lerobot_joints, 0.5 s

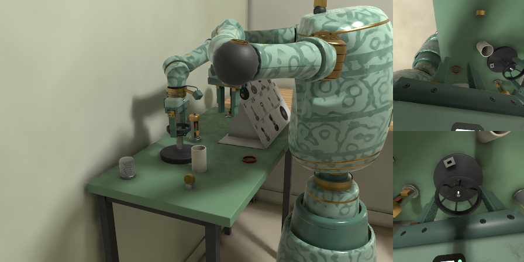R joints 100 -9 -106 57 -107 91 -138, 526 78 101, 0 0 -100, 7 100 0, 85. L joints 107 60 -85 141 139 -115 5, 325 218 220, 1 0 -100, 90 -43 1, 37. Torso joints 297. Base. Camera 124 1265 528, 26 -91 -33, -96 -26 -3
{"right_j1.pos": 99.5, "right_j2.pos": -9.0, "right_j3.pos": -106.3, "right_j4.pos": 56.9, "right_j5.pos": -107.4, "right_j6.pos": 91.1, "right_j7.pos": -138.5, "right_grip.pos": 77, "left_j1.pos": 106.6, "left_j2.pos": 60.1, "left_j3.pos": -85.1, "left_j4.pos": 141.5, "left_j5.pos": 139.3, "left_j6.pos": -115.4, "left_j7.pos": 5.1, "left_grip.pos": 34, "t1.pos": 296.9, "forward.pos": 0.0, "left.pos": 0.0, "turn_left.pos": 0.0}

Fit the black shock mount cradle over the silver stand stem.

{"right_j1.pos": 99.3, "right_j2.pos": -9.8, "right_j3.pos": -106.7, "right_j4.pos": 55.7, "right_j5.pos": -107.3, "right_j6.pos": 91.5, "right_j7.pos": -139.1, "right_grip.pos": 92, "left_j1.pos": 106.6, "left_j2.pos": 60.1, "left_j3.pos": -85.1, "left_j4.pos": 141.5, "left_j5.pos": 139.3, "left_j6.pos": -115.4, "left_j7.pos": 5.0, "left_grip.pos": 34, "t1.pos": 296.8, "forward.pos": -0.1, "left.pos": -0.1, "turn_left.pos": 0.0}
